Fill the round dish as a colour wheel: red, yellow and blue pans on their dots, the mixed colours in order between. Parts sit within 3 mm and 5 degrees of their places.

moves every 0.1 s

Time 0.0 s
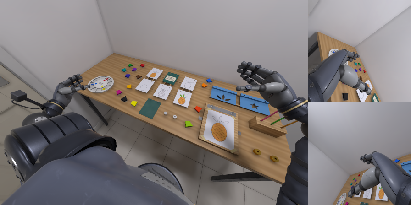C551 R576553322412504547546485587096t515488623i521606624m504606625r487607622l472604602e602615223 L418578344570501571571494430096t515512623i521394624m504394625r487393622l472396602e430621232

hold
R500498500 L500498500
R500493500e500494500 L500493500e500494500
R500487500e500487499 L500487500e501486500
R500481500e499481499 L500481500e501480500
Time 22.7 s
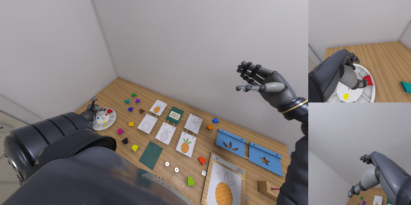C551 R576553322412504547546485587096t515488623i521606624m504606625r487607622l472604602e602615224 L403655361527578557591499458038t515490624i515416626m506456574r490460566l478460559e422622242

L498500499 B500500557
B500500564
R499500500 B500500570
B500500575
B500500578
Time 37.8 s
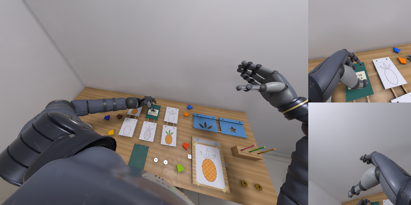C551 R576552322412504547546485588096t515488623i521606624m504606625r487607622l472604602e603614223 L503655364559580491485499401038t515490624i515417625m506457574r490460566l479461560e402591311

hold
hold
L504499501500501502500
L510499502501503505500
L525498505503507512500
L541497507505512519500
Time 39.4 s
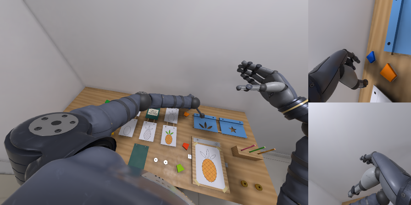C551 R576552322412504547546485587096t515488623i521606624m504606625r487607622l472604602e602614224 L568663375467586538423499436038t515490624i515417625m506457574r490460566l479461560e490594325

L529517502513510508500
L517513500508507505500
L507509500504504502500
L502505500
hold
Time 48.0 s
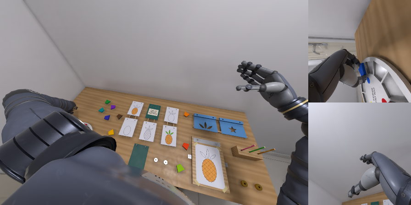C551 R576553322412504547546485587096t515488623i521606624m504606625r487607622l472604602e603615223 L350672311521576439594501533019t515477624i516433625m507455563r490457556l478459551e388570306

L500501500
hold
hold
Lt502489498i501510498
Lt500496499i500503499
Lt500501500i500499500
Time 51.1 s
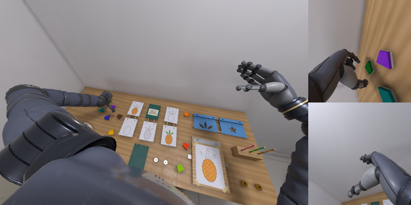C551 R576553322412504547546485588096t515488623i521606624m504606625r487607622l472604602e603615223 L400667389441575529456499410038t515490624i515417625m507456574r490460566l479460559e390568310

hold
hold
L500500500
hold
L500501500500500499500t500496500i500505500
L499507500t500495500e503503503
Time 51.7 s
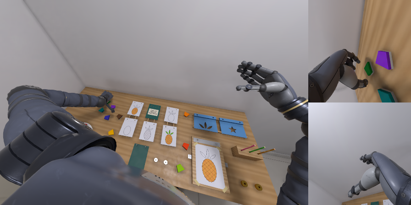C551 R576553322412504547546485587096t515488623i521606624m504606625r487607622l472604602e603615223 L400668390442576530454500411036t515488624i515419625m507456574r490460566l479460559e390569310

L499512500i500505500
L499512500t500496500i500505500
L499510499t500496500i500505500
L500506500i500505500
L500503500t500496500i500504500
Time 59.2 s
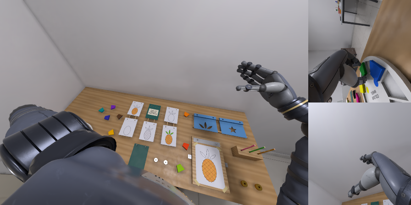C551 R576553322412504547546485587096t515488623i521606624m504606625r487607622l472604602e603615223 L363672298564575486521501598024t515480625i515428626m507455563r490457556l478458551e388581298

L500489500i500488500m500501506r500502506l500501503
L503485501500501500500m500500506r500501504l501502506
L511485505500505500500m499500506l500500503
L521486509500509500500m499500505r500500502l500500503
L535488514501515501500m500501504l500500502
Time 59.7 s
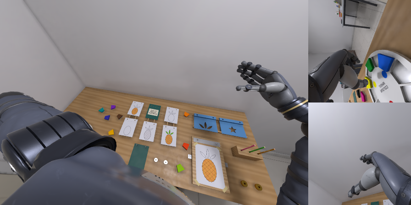C551 R576553322412504547546485587096t515488623i521606624m504606625r487607622l472604602e603615224 L367665300563575481527501596039t515490625i515416626m506456572r490459561l478460557e385566302

L547490518501521501500
L555492521500524500500m500500501r500500502
L558494521500525500500l500500501
L558498521501525501500r500500502
L557501521501525501500r500500502
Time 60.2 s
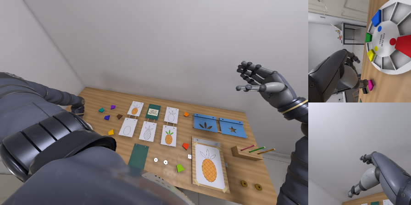C551 R576553322412504547546485587096t515488623i521606624m504606625r487607622l472604602e602615223 L394661310548577458565500576039t516490625i515416626m506456574r490459564l478460559e386555308

L557506521501524500500l501501501
L556510521501524500500r500501501
L551513519501522500500
L543513516501518501500
L528511510501512501500
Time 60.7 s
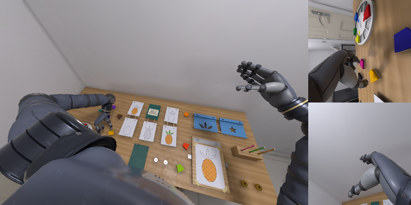C551 R576553322412504547546485587096t515488623i521606624m504606625r487607622l472604602e603615223 L421666320527578443590500543039t516490625i515416626m506456574r490460566l479461560e393580308

L514507505501507500500
L505504501
hold
hold
hold
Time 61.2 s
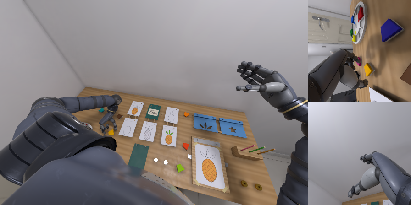C551 R576553322412504547546485587096t515488623i521606624m504606625r487607622l472604602e603615223 L425668322523578443593500537039t516490625i515416626m506456574r490460566l479461560e396584309

L499506500t500497500i500503500
L499511500499500500500t500496500i500504500
L500512499i500504500
L501509499t500496500i500505500
L500505500i500505500
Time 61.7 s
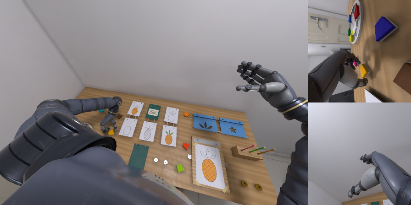C551 R576553322412504547546485588096t515488623i521606624m504606625r487607622l472604602e603615223 L425673322523578442593500537032t516486625i515422626m506456574r490460566l479461560e398587309

L500503500t500496500i500505500
Lt500496500i500506500
Lt500496500i500506500
Lt500496500i500506500
Lt500495500i500506500
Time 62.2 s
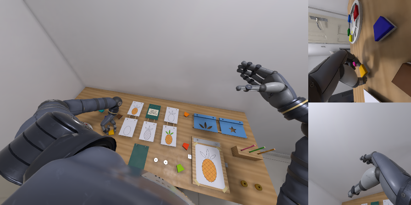C551 R576553322412504547546485587096t515488623i521606624m504606625r487607622l472604602e603615223 L425674322523578442593500537022t516480625i515430626m506456574r490460566l479461560e398588309

Li500506500
Lt500499500i500504500
Lt500495499i501506498l500500499
Lt500489498i501511497m500500497r500500497l500500498
Lt501484496i502514495l501500497
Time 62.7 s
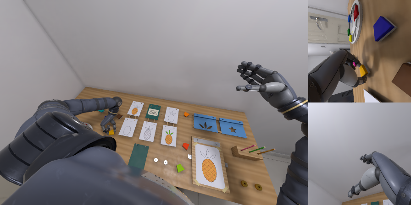C551 R576553322412504547546485588096t515488623i521606624m504606625r487607622l472604602e603615223 L425674322523578442593500537019t515479625i515433625m506456573r490460564l479461558e398588309

Lm500500497r500500497
L500497500t501484497i502515496m500500497r500500497l501499497
L500494500m500500497r500500497
L500490500m500500497r500500497l500500498
L500487499m500500497r500500497l500500498
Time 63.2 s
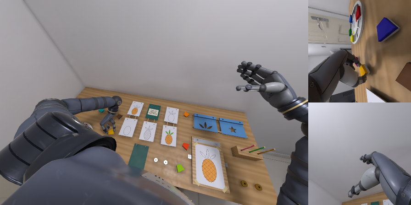C551 R576553322412504547546485587096t515488623i521606624m504606625r487607622l472604602e603615223 L425671322523578442593500537018t516478625i516433625m506456568r491460560l479460555e397586309

L500485500
L500486500m500500497r499499498l500499498
L500492500
Lm500500497r500499498l500499498
hold
hold
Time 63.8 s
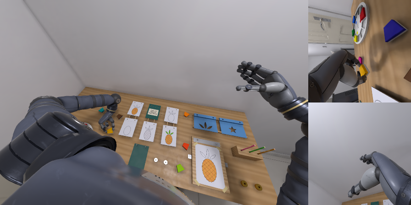C551 R576553322412504547546485588096t515488623i521606624m504606625r487607622l472604602e603615223 L425666322523578442593500537018t516478625i515433625m506456563r490459557l479459551e395583309

L497498499500502500500m500499499r499498499l500499499
L491496498500504500500
L478493496500509500500
L464491493500515500500
L452492491500519500500
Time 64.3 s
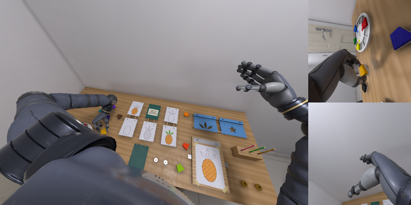C551 R576553322412504547546485588096t515488623i521606624m504606625r487607622l472604602e602615223 L413663319513578439598500521019t516478625i515433625m506455562r490457556l478458551e391576309

L446495489500522500500
L446502489500523500500
L449507489499522500500
L459509492499517500500
L472509495500512500500
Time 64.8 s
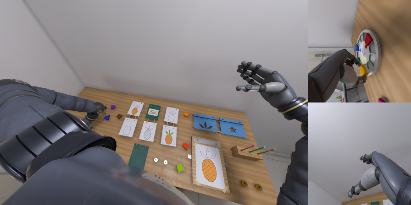C551 R576553322412504547546485588096t515488623i521606624m504606625r487607622l472604602e603615223 L386666314491577437599499485019t516478625i515433625m506455562r490457556l478458551e387561308

L485507497501507500500
L495504498
hold
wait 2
L500500500
hold
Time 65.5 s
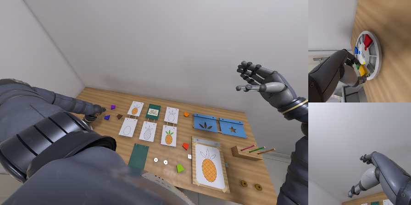C551 R576553322412504547546485588096t515488623i521606624m504606625r487607622l472604602e603615223 L384667313488578438598500481019t516478625i515433625m506455562r490457556l478458551e387560307

L500502500
L500505500
L500507500
L499507500
L499507500
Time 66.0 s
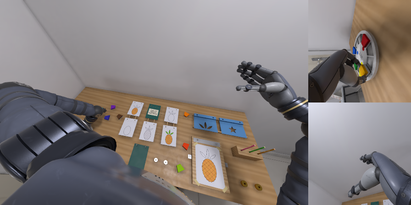C551 R576553322412504547546485588096t515488623i521606624m504606625r487607622l472604602e603615223 L384670313488578438598500481019t516478625i515433625m506455562r490457556l478458551e387563307

L500506500
L500504500
L500503500
L500502500
hold
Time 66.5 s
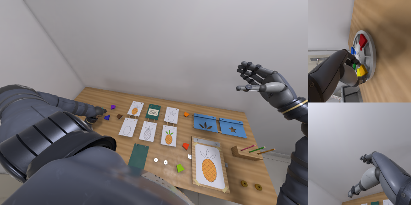C551 R576553322412504547546485587096t515488623i521606624m504606625r487607622l472604602e603615223 L384672313488578438598500481019t516478625i515433625m506455562r490457556l478458551e387565306

hold
L500500500500499501500t501488497i501511497
Lt500496499i500504499
L500500500500500500500t500501500i500499500
L500499500t500502500i500498500
L500496499t500503500i500497500
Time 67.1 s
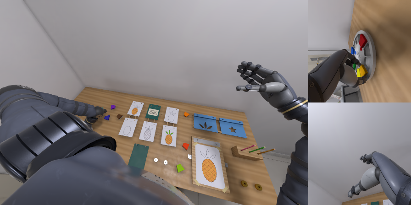C551 R576553322412504547546485587096t515488623i521606624m504606625r487607622l472604602e603615223 L384672313488578438598500481022t515480625i515431626m506455562r490457556l478458551e387566306

L500492499t500504500i500496500
L500488500t500510500i500487500m500501505r500502504l500502504
L501486500500502500500i500487500m500501506r500501504l500501503
L504486499500508500500t500506500m500499507r500502507l501502506
L506489497500515500500m500500506
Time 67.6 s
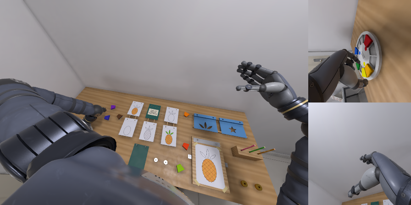C551 R576553322412504547546485587096t515488623i521606624m504606625r487607622l472604602e603615223 L384666313485578439597500476038t515490625i515418626m506456568r490459560l478460554e387559307

L509493496501524500500m500500505r500500504l500500503
L512496495502533499500m500501504r500500502l500500502
L515498493501538499500r500500502
L515498492501539499500r500500502
L514499492501539498500l501500501
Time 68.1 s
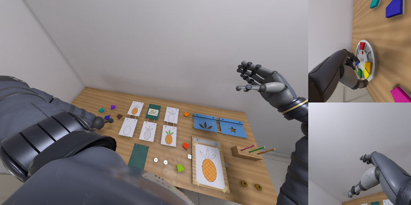C551 R576553322412504547546485588096t515488623i521606624m504606625r487607622l472604602e602615223 L389664311455579459567500426039t515490625i515417626m506456574r490460565l478461558e386557307

L513499492501540498500r500500501
L513499492501540498500
L513499492501540498500
L511499492501540498500
L510499492501540498500
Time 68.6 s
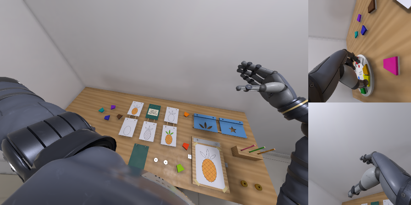C551 R576553322412504547546485588096t515488623i521606624m504606625r487607622l472604602e602615223 L396663308442581500500500400039t515490625i515417626m506456574r490460566l479461559e385557305

L510499493500540498500
L509500493500540498500
L508500493499540498500
L508500493499540498500
L508501494499540498500
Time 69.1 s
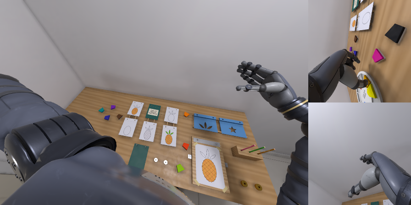C551 R576553322412504547546485588096t515488623i521606624m504606625r487607622l472604602e603615223 L402663306459583538432500426039t515490625i515417626m506456574r490460566l479461559e385553306

L507501495499540498500
L507501495498540499500
L507501496498540499500
L507501497498540499500
L507502497498540500500
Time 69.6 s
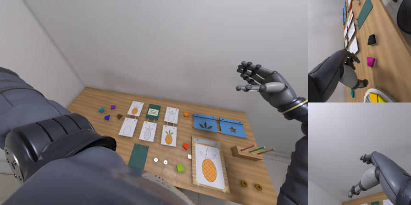C551 R576553322412504547546485587096t515488623i521606624m504606625r487607622l472604602e603615223 L407664303496585553400500492039t515490625i515417626m506456574r490460566l479461559e387549308

L507504498498540500500
L508505499498539500500
L507506499498536500500
L506507499499530500500
L504507500499520500500
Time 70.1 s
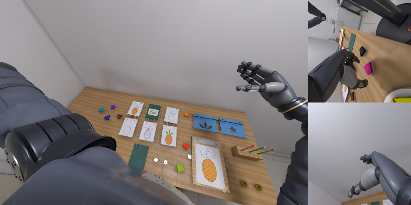C551 R576553322412504547546485587096t515488623i521606624m504606625r487607622l472604602e603615223 L412667302528586542417500556039t515490625i515417626m506456574r490460566l479461559e388547310

L502505500499510500500
L501502500500504500500
hold
hold
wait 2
L501499499
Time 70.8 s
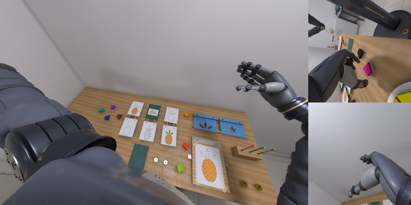C551 R576553322412504547546485587096t515488623i521606624m504606625r487607622l472604602e603615223 L412668302532586539423500563039t515490625i515417626m506456574r490460566l479461559e388547310

hold
hold
hold
L500507500t500496500i500505500
L499513501
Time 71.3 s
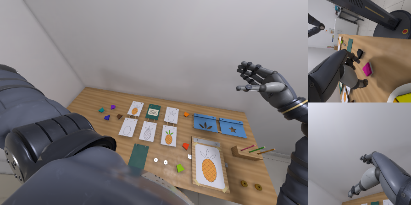C551 R576553322412504547546485587096t515488623i521606624m504606625r487607622l472604602e602615223 L412670302532586539423500563036t515489625i515419626m506456574r490460566l479461559e387548310

L499513501499500500500t500496500
L499509500499501501500t500496500i500505500
L500506500i500505500
L500503500t500496500i500505500
L500501500t500496500i500506500
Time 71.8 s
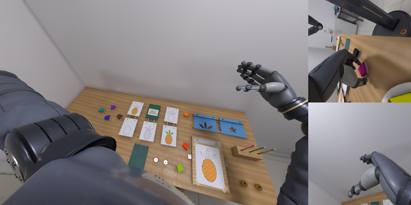C551 R576553322412504547546485588096t515488623i521606624m504606625r487607622l472604602e602615223 L412674302532587538423500564027t515483625i515426626m506456574r490460566l479461559e386552307

Lt500496500i500506500
Lt500496500i500506500
Lt500495500i500506500
Lt500495500i500506500
Lt500497499i500504499
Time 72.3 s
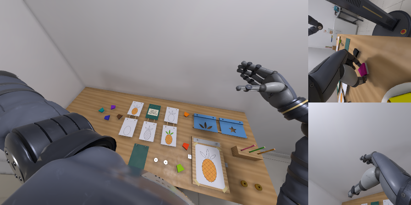C551 R576553322412504547546485587096t515488623i521606624m504606625r487607622l472604602e603615223 L412674302532587538423500564020t515479625i515432626m506456574r490460566l479461559e386552307

Lt500492498i501509497m500500498r500500498l500500499
Lt501487497i502513496m500500497r500500497l500500497
L500498500t501485497i502514496m500500497
L500495500t501484497m500500497r500500497
L500490500i502514496m500500497r500500497l501499498
